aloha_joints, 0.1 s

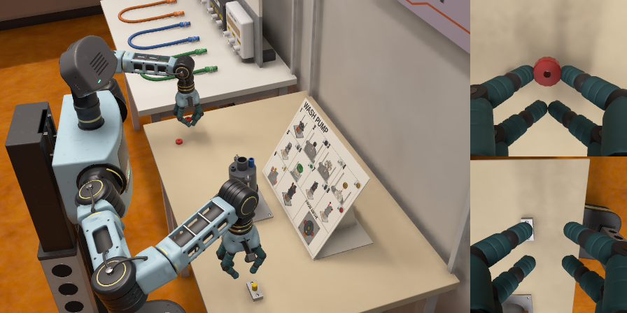R joints 105 84 -91 118 -82 102 24, 385 -363 207, 0 0 -100, -99 -17 0, 27, tips 19 -22 131, 19 21 131, -19 21 131, -19 -21 131. L joints 102 108 -110 122 -98 85 26, 314 458 73, 0 0 -100, 98 20 0, 21, tips 19 17 131, 19 -20 131, -19 -9 128, -19 7 128. Torso joints 706. Base. Camera 283 -1280 1277, 8 78 -62, 99 -14 -4
[1.779, 1.889, -1.915, 2.121, -1.707, 1.481, 0.455, 0.19, 0.019, 0.017, 0.131, 0.019, -0.020, 0.131, -0.019, -0.009, 0.128, -0.019, 0.007, 0.128, 1.839, 1.475, -1.588, 2.052, -1.429, 1.778, 0.424, 0.24, 0.019, -0.022, 0.131, 0.019, 0.021, 0.131, -0.019, 0.021, 0.131, -0.019, -0.021, 0.131, 0.706, 0.000, 0.000, 0.000]

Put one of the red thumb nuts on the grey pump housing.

[1.788, 1.757, -1.874, 2.216, -1.660, 1.526, 0.725, 0.06, 0.019, 0.011, 0.128, 0.019, -0.009, 0.128, -0.019, -0.009, 0.128, -0.019, 0.007, 0.128, 1.839, 1.475, -1.588, 2.052, -1.429, 1.778, 0.423, 0.25, 0.019, -0.022, 0.131, 0.019, 0.022, 0.131, -0.019, 0.021, 0.131, -0.019, -0.021, 0.131, 0.706, 0.000, 0.000, 0.000]
